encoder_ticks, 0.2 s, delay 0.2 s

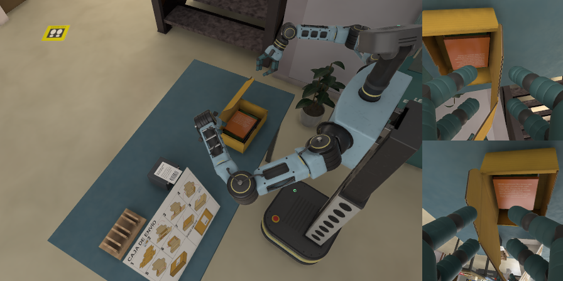R joints 60 56 -63 93 96 -65 -150, 543 -198 1046, 20 52 -83, -98 9 -17, 28, tips 19 -22 131, 19 22 131, -19 22 131, -19 -21 131. L joints 61 60 -66 96 97 -62 -148, 536 204 1045, 22 -52 -83, 98 13 18, 28, tips 18 22 131, 19 -22 131, -19 -21 131, -19 22 131. Torso joints 817. Base. Camera 35 805 2121, 36 -41 -84, -78 -62 -4
2726,2690,1333,3101,3137,1305,336,28,19,-22,131,19,22,131,-19,22,131,-19,-21,131,2737,2730,1299,3137,3149,1346,364,28,18,22,131,19,-22,131,-19,-21,131,-19,22,131,817,0,0,2048

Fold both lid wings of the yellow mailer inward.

2778,2558,1336,2894,3141,1246,226,28,19,-22,130,19,22,131,-19,22,131,-19,-22,131,2754,2685,1301,3064,3136,1338,373,28,18,22,131,19,-22,131,-19,-22,131,-19,22,131,817,0,0,2048
